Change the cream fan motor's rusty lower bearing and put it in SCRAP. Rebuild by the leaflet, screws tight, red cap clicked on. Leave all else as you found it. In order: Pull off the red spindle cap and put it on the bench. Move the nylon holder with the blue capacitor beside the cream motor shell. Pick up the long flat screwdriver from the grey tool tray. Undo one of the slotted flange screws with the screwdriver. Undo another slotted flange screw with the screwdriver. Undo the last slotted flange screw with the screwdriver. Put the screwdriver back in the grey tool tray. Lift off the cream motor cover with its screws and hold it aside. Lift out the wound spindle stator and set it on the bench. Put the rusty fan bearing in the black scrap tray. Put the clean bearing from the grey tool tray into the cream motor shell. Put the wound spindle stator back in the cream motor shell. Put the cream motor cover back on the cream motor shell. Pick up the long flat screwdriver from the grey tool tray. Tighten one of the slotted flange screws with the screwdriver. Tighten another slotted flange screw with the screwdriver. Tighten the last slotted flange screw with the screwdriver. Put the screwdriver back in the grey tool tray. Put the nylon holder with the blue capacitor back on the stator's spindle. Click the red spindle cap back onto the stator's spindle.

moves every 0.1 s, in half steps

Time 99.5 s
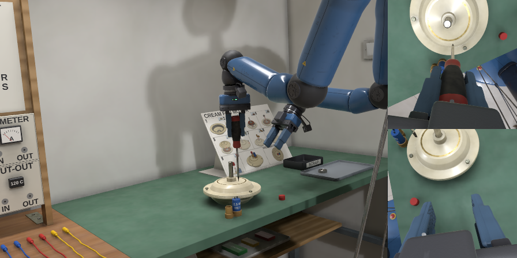C507 R564566615440574469454500589050e645521567 L530548576500600500599500485030e568511509

L536512486500610500500
L533512485500604500500
L527512490500582500500
L517512494500556500500
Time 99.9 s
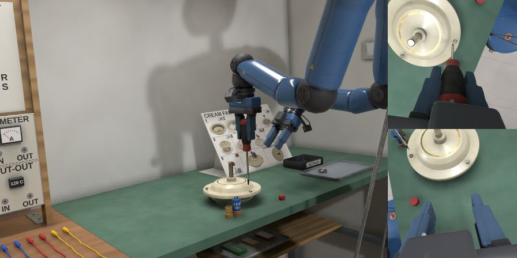C507 R564566615440574469454500589050e645521567 L537551574500600500563500422030e572514505

L509512496500530500500
L503512498500510500500
L500512500
L500512500
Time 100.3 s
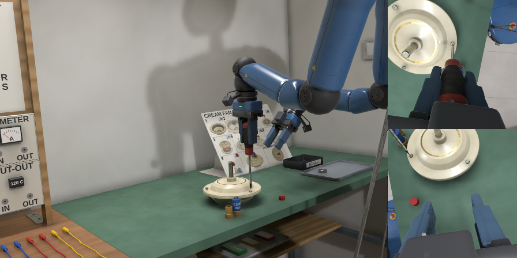C507 R564566615440574469454500589050e645521567 L538554573500600500551500414030e573514504

L500506500500500500500
hold
hold
L499500498500502500500
